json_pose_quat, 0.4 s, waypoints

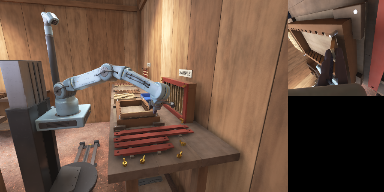R 634 -297 109, 6 64 -76, 1 -77 -64, 6. Base. Camera 405 -1053 391, 20 95 -23, 98 -21 0
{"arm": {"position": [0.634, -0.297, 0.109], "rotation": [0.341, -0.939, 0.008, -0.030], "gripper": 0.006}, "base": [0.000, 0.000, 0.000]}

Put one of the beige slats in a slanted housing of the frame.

{"arm": {"position": [0.634, -0.281, 0.091], "rotation": [0.341, -0.939, 0.007, -0.029], "gripper": 0.000}}
